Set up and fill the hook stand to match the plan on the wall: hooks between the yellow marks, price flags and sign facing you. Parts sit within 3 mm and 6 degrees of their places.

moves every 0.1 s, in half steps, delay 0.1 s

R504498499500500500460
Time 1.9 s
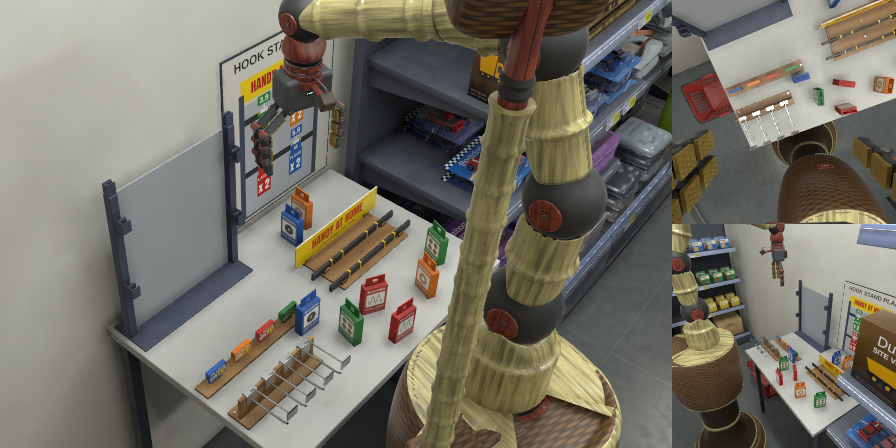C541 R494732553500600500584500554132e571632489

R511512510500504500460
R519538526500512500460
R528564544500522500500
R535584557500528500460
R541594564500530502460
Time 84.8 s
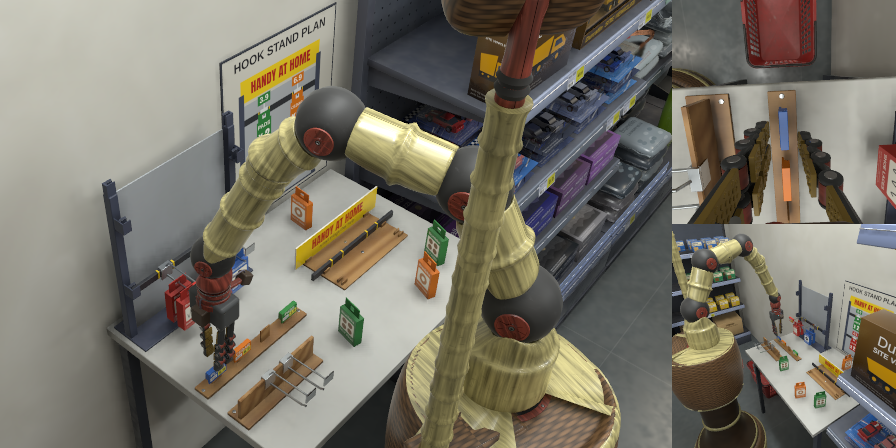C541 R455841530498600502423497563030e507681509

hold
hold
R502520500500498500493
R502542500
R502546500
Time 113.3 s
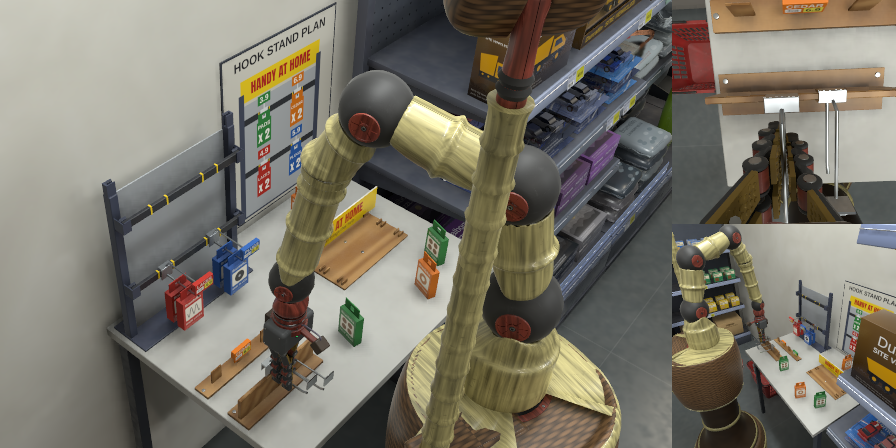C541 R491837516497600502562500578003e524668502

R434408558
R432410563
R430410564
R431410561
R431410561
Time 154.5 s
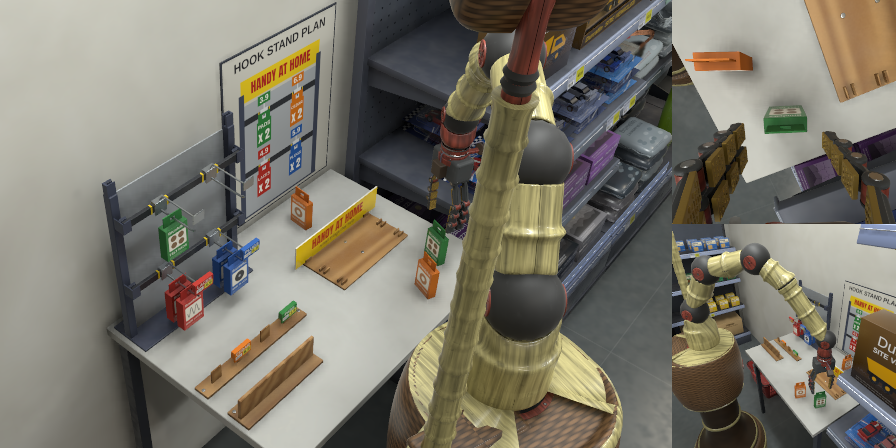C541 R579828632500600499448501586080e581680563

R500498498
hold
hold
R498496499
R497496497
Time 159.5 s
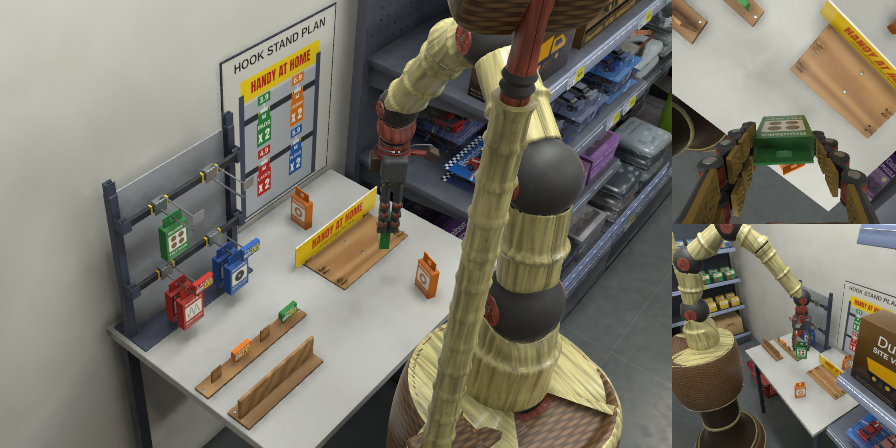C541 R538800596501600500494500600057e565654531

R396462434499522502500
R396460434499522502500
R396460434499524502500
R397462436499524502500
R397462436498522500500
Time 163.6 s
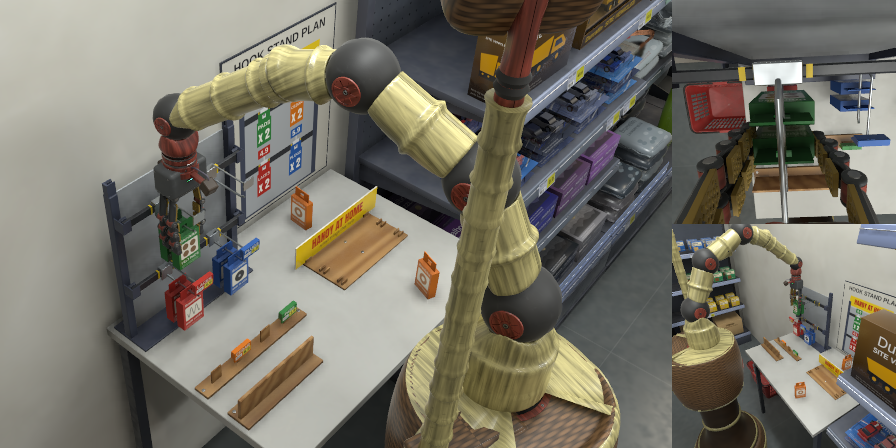C541 R439788562499600500563501578057e518665516

hold
hold
hold
R503496497
hold
R504496499
hold
hold
R504496499500500500514
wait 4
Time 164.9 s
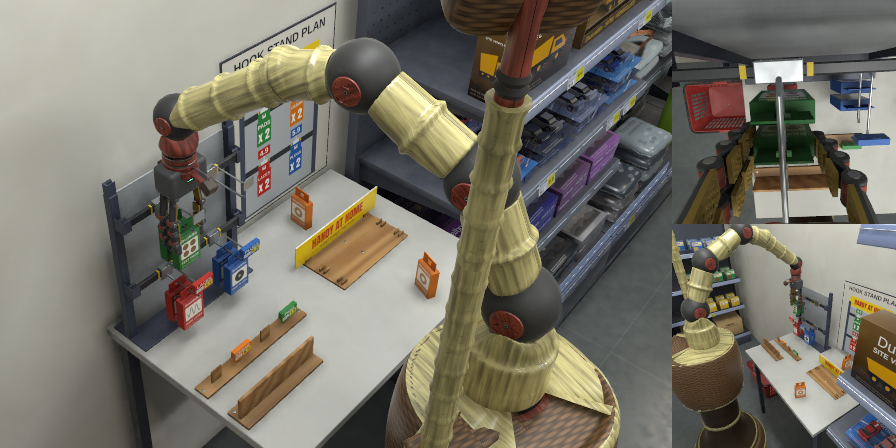C541 R439788561500600500563500578057e518665516

hold
hold
hold
hold
hold
R526486481
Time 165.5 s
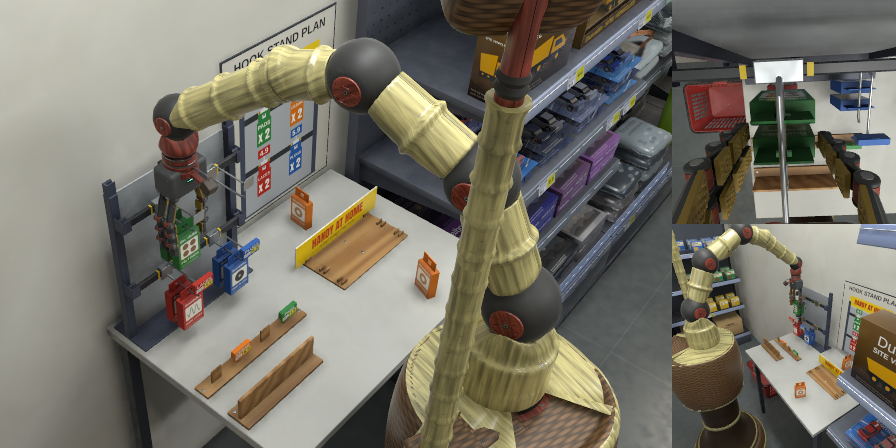C541 R439788561500600500563500578071e518665516

R552476460500500500509
R575466448500498502500
R591468452500494500500
R606480485500482500500
R613498522500470498500
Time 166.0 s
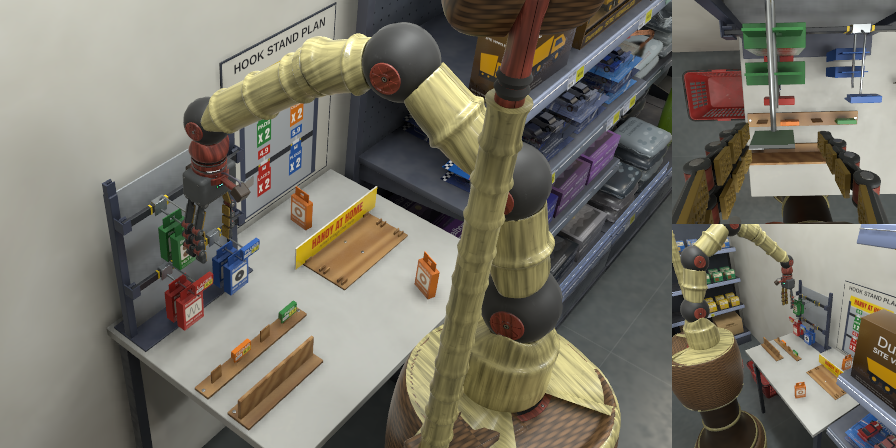C541 R456782551499600500560500580072e531654508

R609512554498464499500
R598522574500460498500
R581530589500460498500
R562536598501462498500
R552542604501462498500
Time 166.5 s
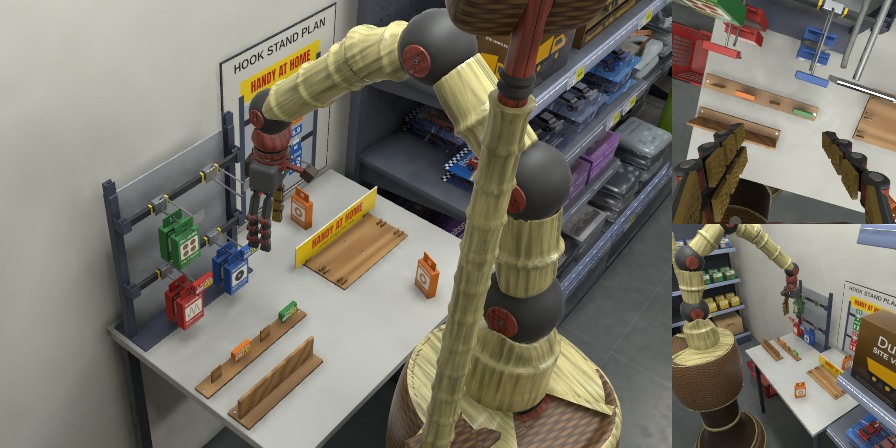C541 R481788569498600499529501596080e543651514

R546542608501462498500
R545542610502462500500
R545542610502464500500
R543544611504464499500
R539544612504462501500
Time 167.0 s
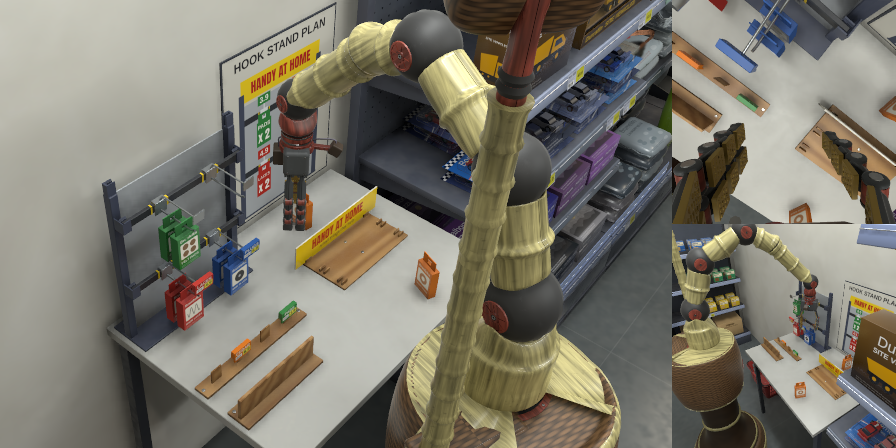C541 R493800599500600498494502600080e542661533

R531546612502462501500
R525546613502462500500
R517548613504462499500
R509548615504462501500
R502550613502462501500
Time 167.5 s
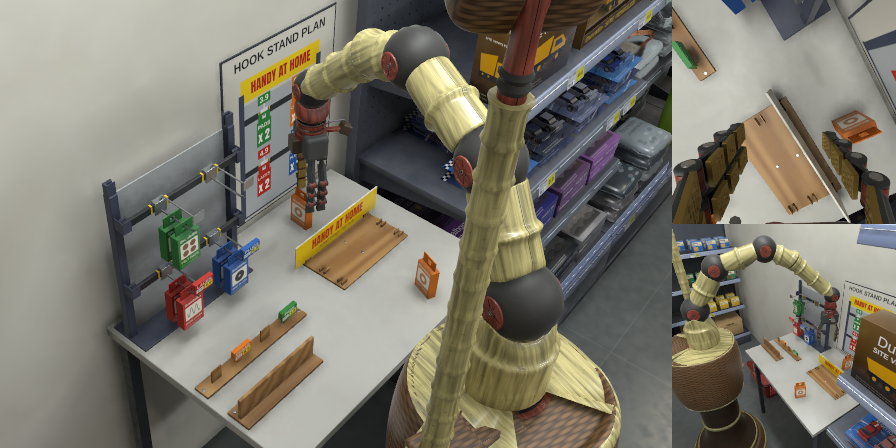C541 R499813629500600498459502591080e541679553

R495550611502462501500
R491548601504466501500
R487540586504470501500
R487528563504478501500
R492518539504486501500
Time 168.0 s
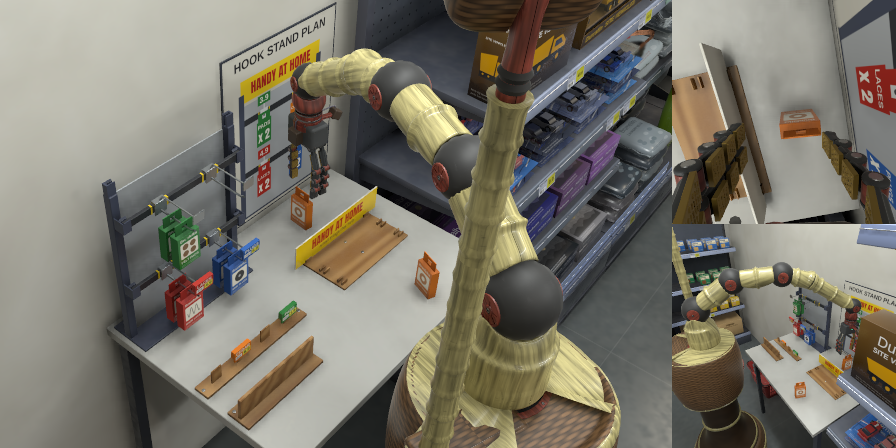C541 R496826656500600498433501574080e538706571

R496506517
R499500504502498501500
hold
R501498498
hold
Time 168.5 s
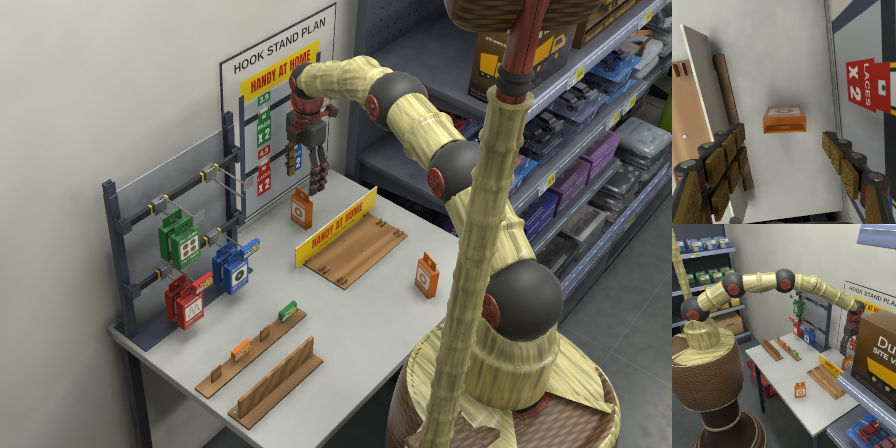C541 R495828660499600500430500571080e538713574

hold
hold
R499498496
hold
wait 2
R503520497500500500490
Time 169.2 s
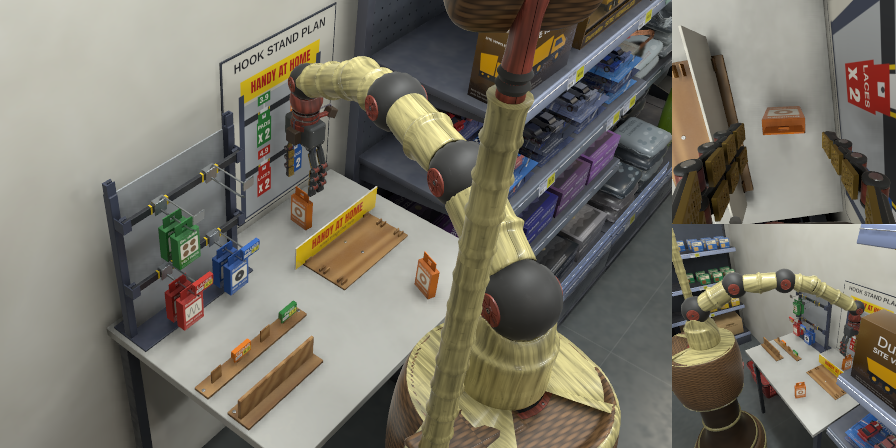C541 R495828660499600500430500571080e537713573

R503544497
R503562497
R500556500
R501548498
R501534498
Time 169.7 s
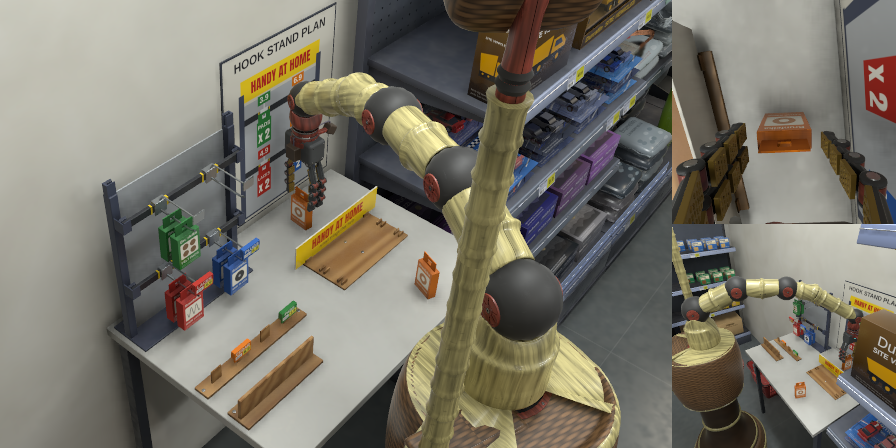C541 R495842660500600499430500571074e536722575

R503516497
R501502498
R501496498
R501498498500500500485
hold
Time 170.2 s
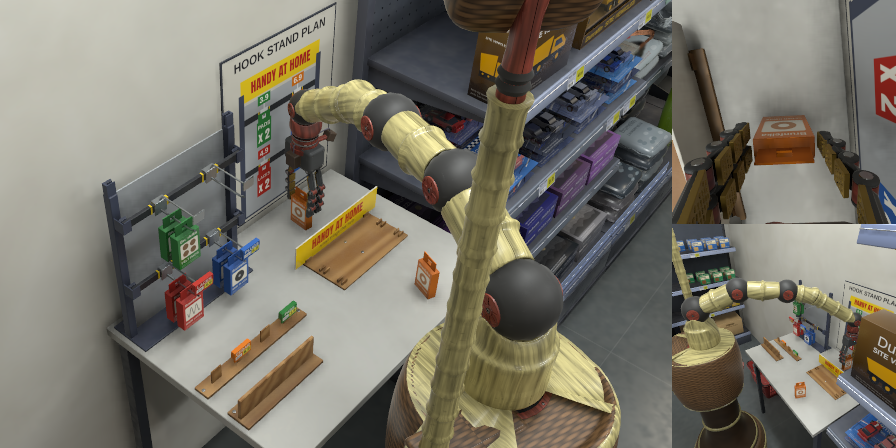C541 R495845660500600500430500571070e536726576

R501496498
hold
hold
hold
hold
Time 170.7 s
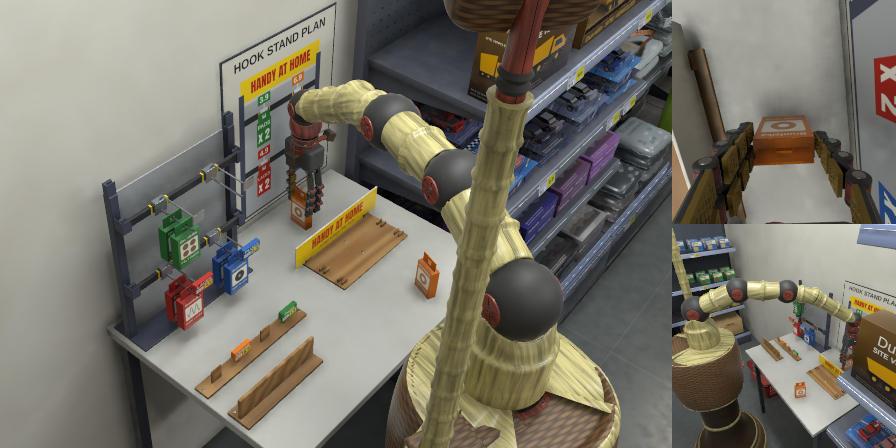C541 R495845660500600500430500571058e536726576

hold
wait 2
R501474498
R503450495
R512424491500506500500
R523416478500514500500
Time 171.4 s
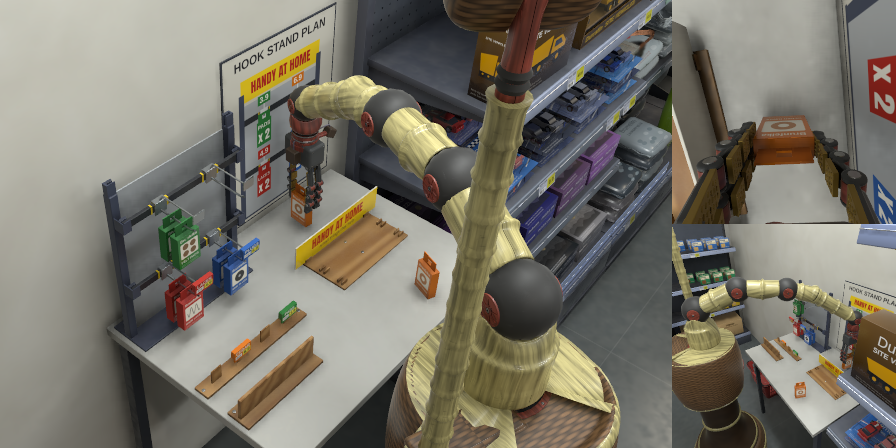C541 R495841660500600500430500571057e537722575

R529416453500526500500
R529424428500536498500
R508432411498540499500
R483436401498542499500
R469438394498544499500
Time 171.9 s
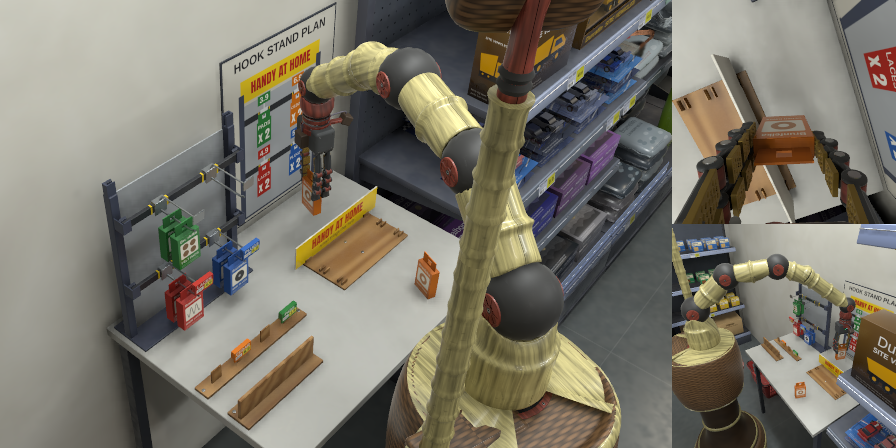C541 R501821646499600500450499587057e541694565

R466436393498544499500
R468436393498542500500
R470436392498542500500
R471436394498544499500
R469438394498544499500
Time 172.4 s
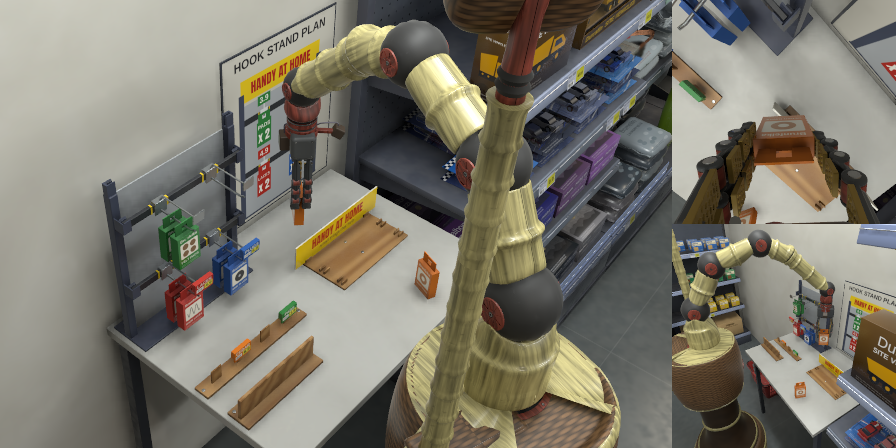C541 R492804617500600501488499599057e540672545

R469438394496544501500
R469436394496542501500
R471436394498542500500
R469440396498544499500
R459460420496548499500
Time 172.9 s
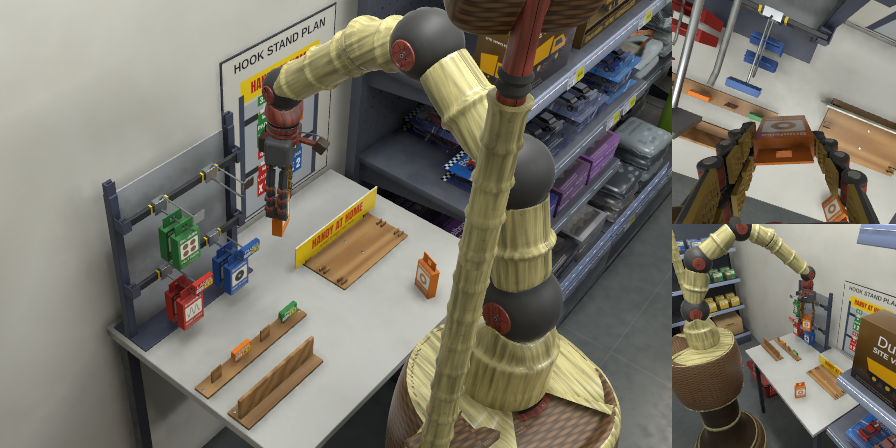C541 R484788589500600501529499596057e542656525

R445486454496548501500
R449510488498538500500
R463520509498524500500
R484512510498512500500
R499500502
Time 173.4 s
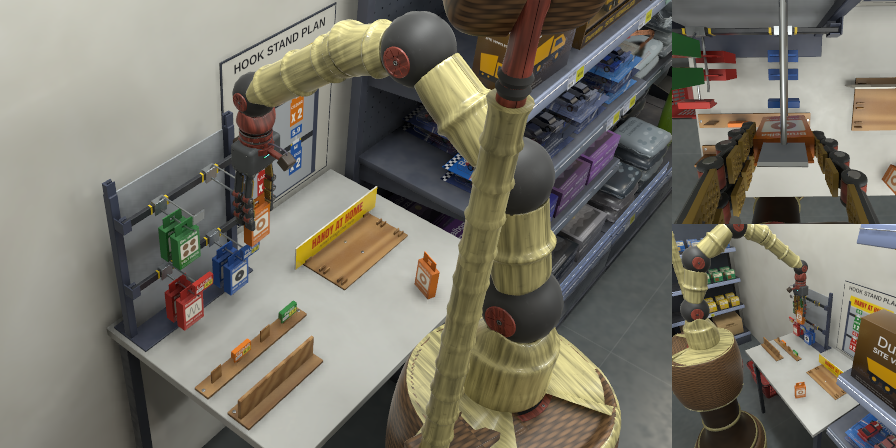C541 R472786579501600500561500579057e536656521

hold
hold
hold
hold
R501498504
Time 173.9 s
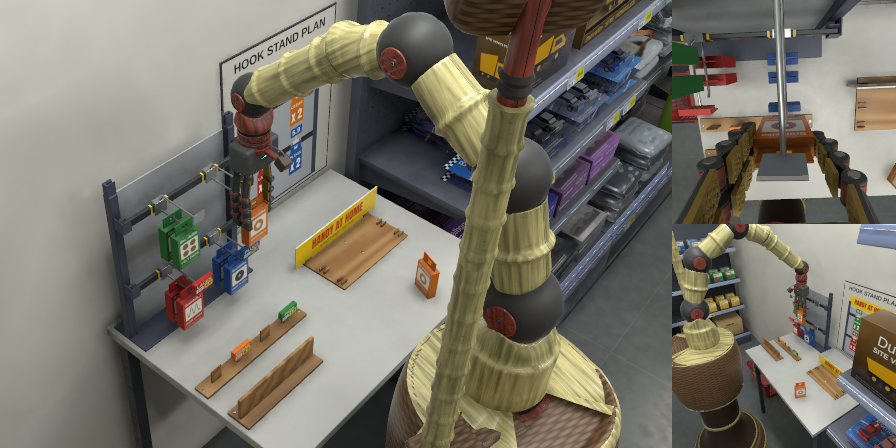C541 R472786579500600500563500578057e536657521

R503498503
hold
hold
hold
hold
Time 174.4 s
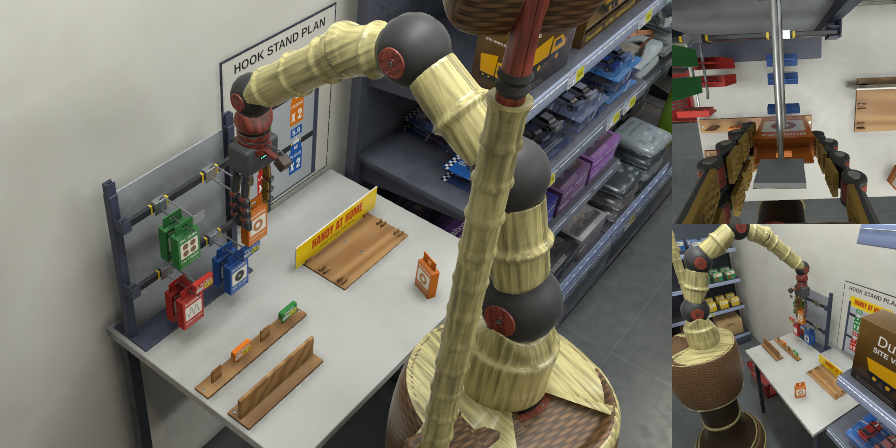C541 R471787580500600499562500578057e536657522

R492494508
R482492517502502501500
R478494520
R480498518
R480500518
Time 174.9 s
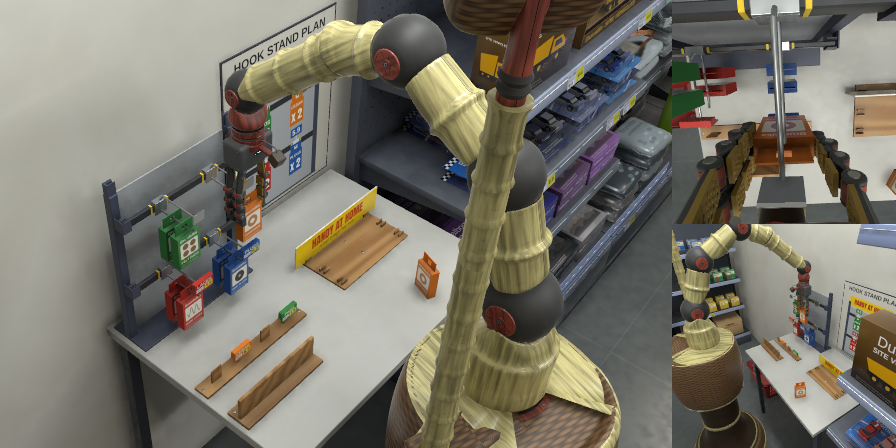C541 R468786583500600500563500578057e534659523

R480498518500500502500
R476498521
R474496525
R472496526
R473496523
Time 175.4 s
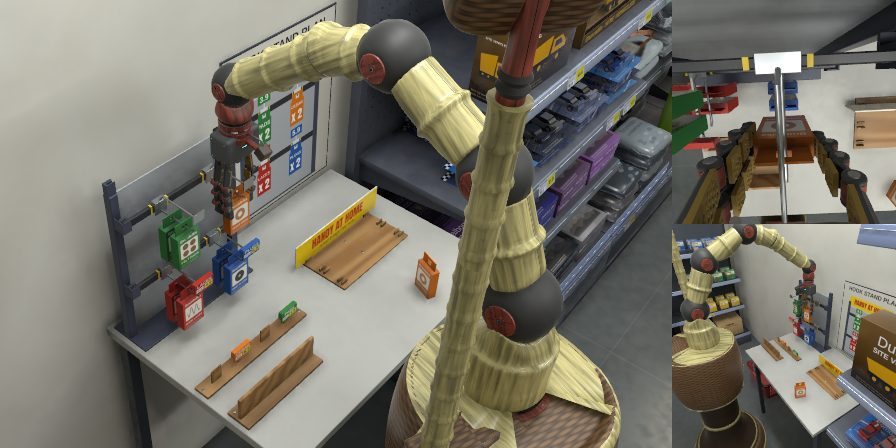C541 R461787588500600500563500578057e529663527

R476496521
R483498515
R490500509
R495502505
hold
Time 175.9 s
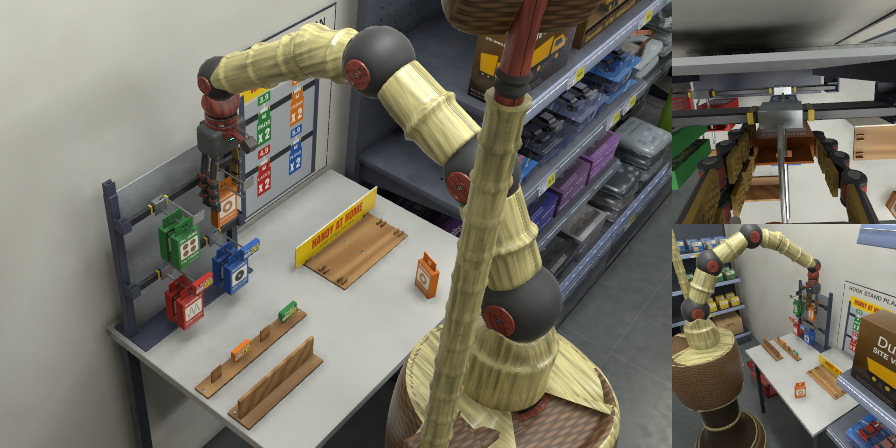C541 R454787594500600500563500578057e525668531

R502498501
hold
R502496500
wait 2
R503496497
R505494497
hold
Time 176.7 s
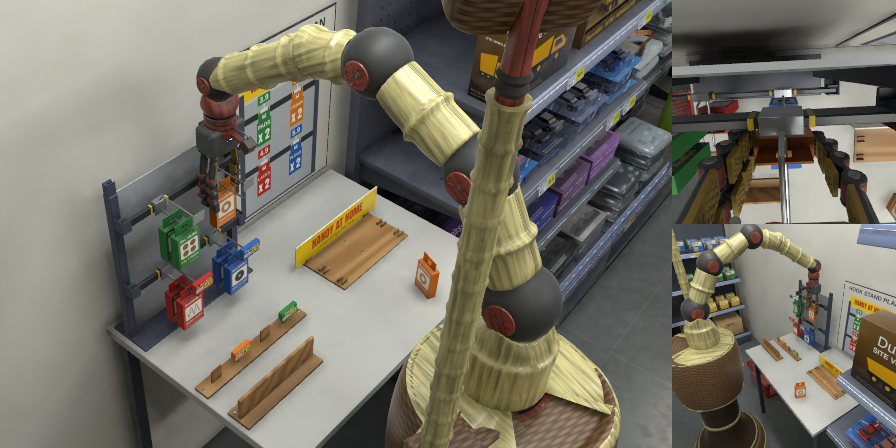C541 R454788594499600500563500578057e524669531

hold
hold
R502498500500500500514
hold
hold
R504494499
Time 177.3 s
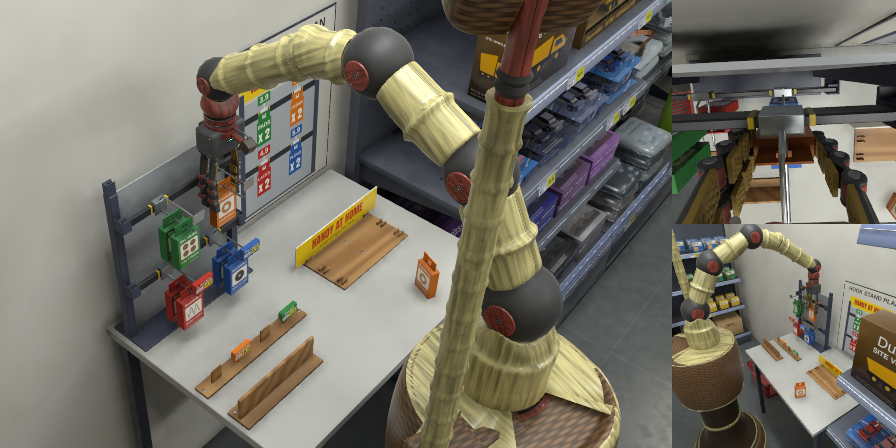C541 R454788594499600500563500578057e524668531

hold
hold
hold
hold
hold
hold
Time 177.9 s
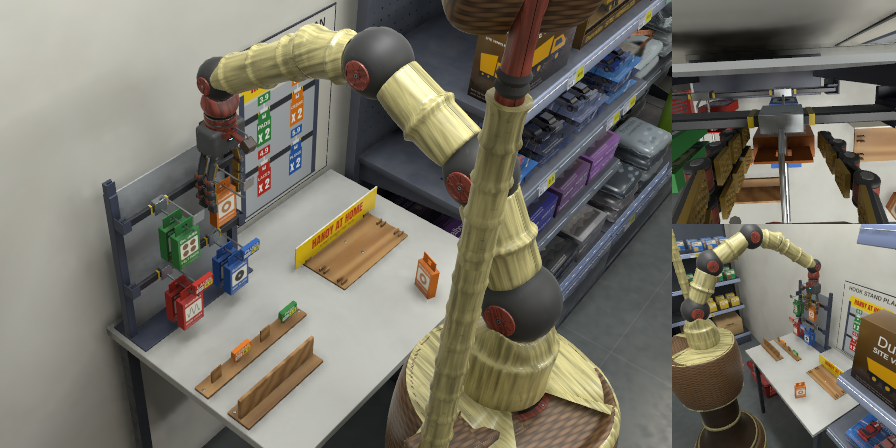C541 R454787594499600500563500578071e524668531

R527490478
R553482457
R574474442
R584472433500500500509
R587476430500494498500
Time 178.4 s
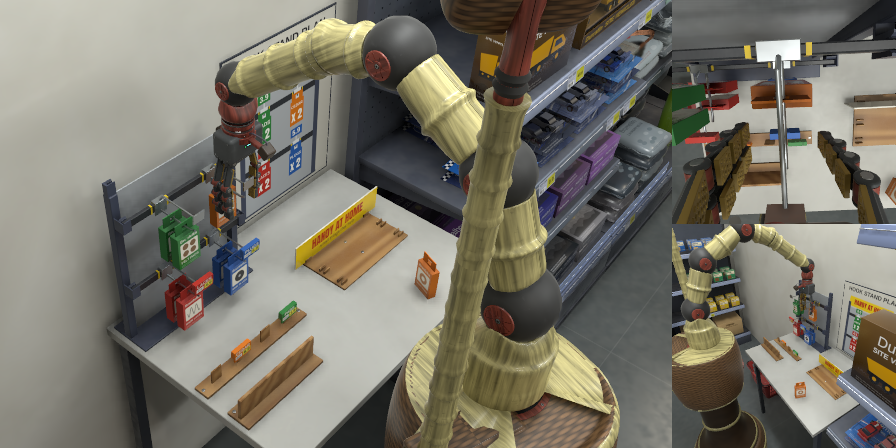C541 R465784584499600501563500578071e532660525

R588482434498488499500
R598504456498476499500
R608526485498466499500
R609542513498462499500
R607548532500462498500
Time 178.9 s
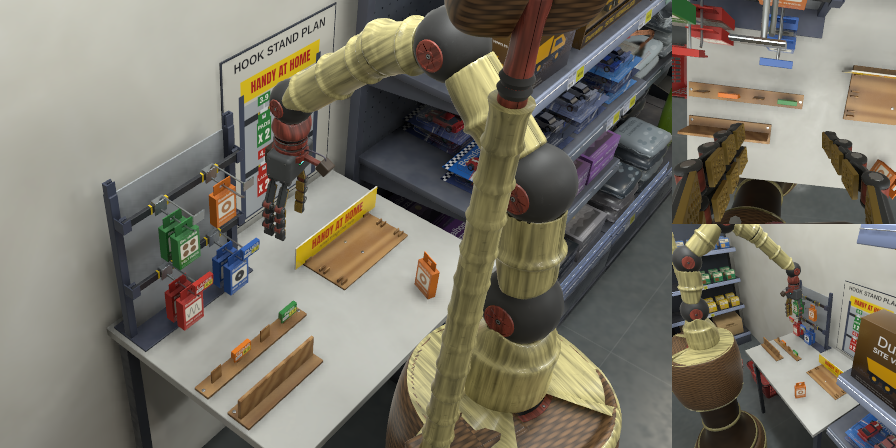C541 R491785573499600500546500589080e548649514

R607552539501462498500
R607552539501464498500
R607552539500464498500
R607552539500462498500
R607552539502462500500
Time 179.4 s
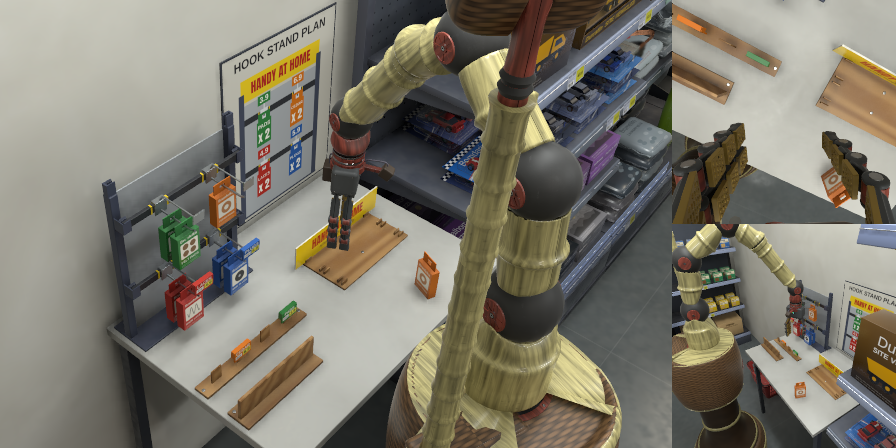C541 R520800584499600499512501599080e556652523

R608552540502464500500
R608552540502464500500
R606554541501462498500
R606552541503462497500
R605552539501464498500
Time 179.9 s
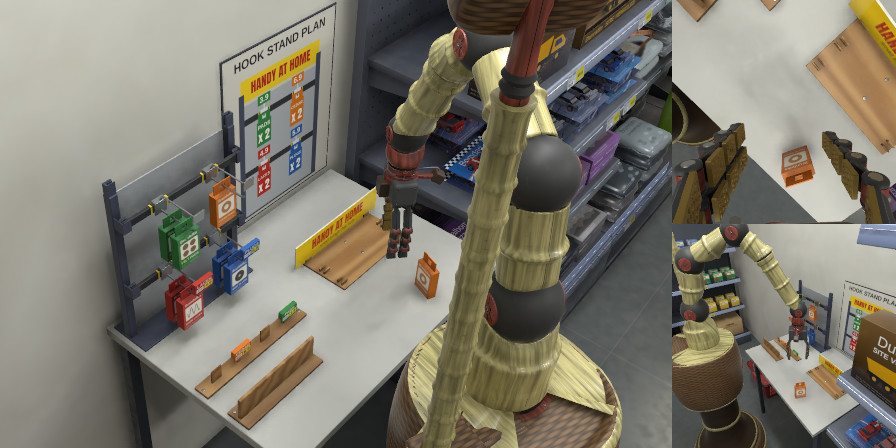C541 R548815595499600499477501597080e565659536

R595546533502468500500
R582540530502472500500
R560528524503478497500
R539518515503486497500
R518506506501494498500
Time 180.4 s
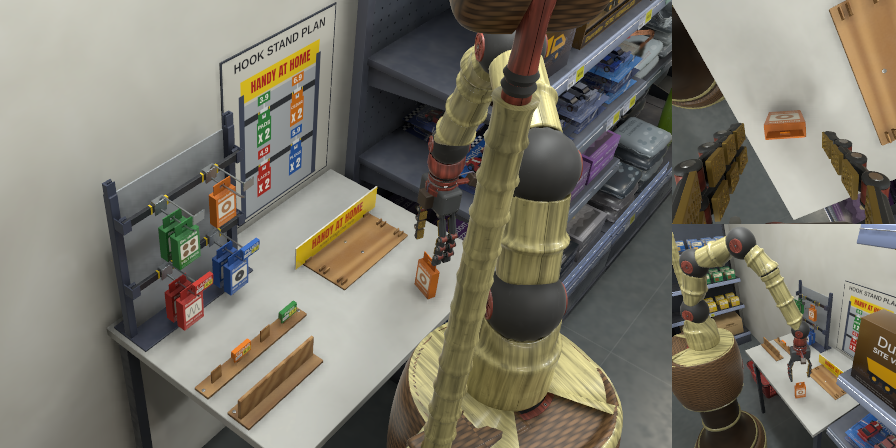C541 R570826603499600499452500588080e576668547

hold
hold
hold
hold
hold
hold
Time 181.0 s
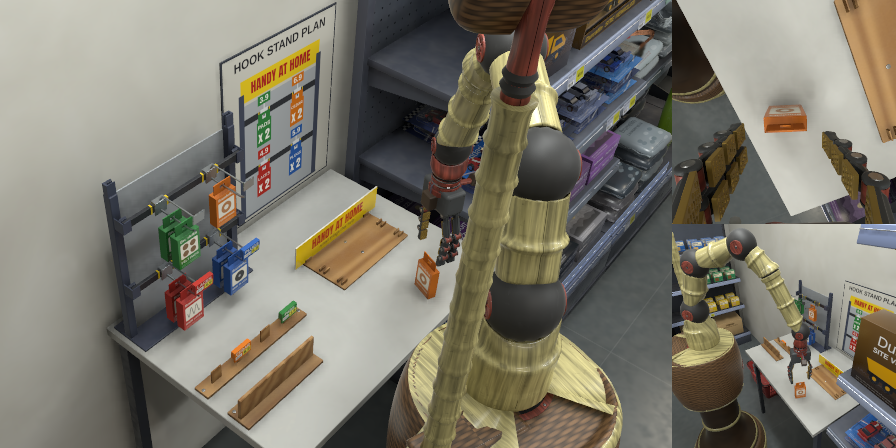C541 R571827603500600499451500587080e577669548

R497498497
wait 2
R500496498
hold
R500510498500498500490
R500534498
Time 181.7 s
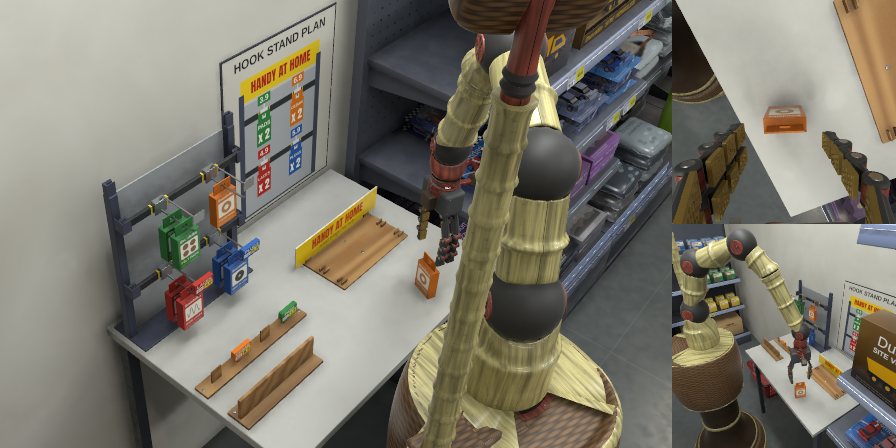C541 R571828603500600499451500587080e577669548

R500552498
R500560498
R500554498
R499544496
R500526498
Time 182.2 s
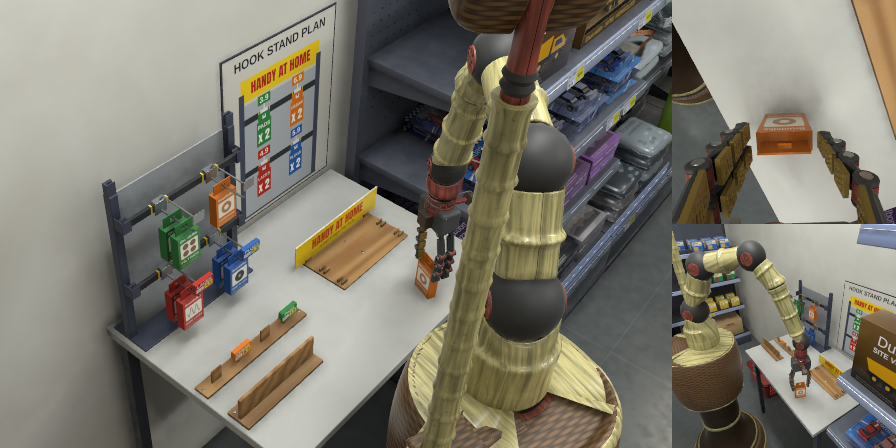C541 R571842604500600499450501587070e576679556

R501510496
hold
hold
R500496498502500500485
hold
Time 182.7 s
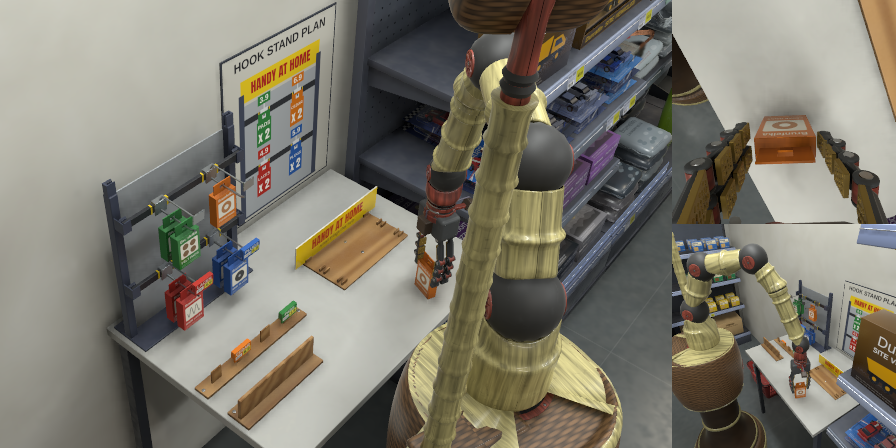C541 R571845603500600499450501587070e576681558

hold
hold
hold
R500496498
hold
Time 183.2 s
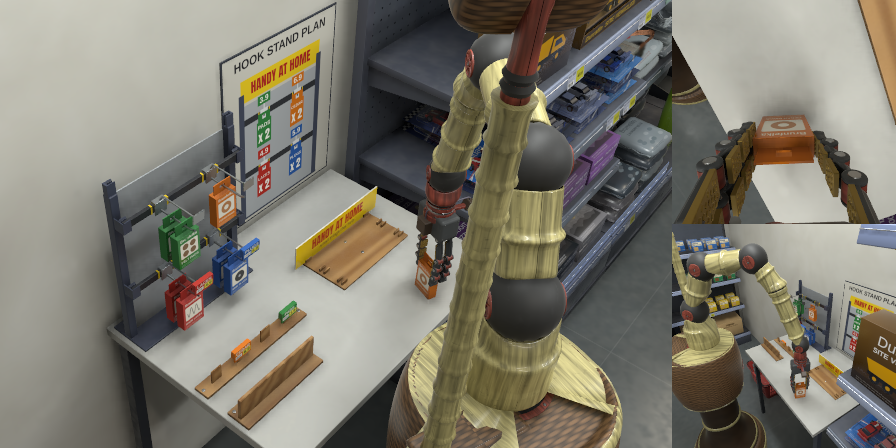C541 R571845603500600500450500587057e576681558

hold
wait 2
R500474498
R497450497500502500500
R484428494500506500500
R463422485500512500500
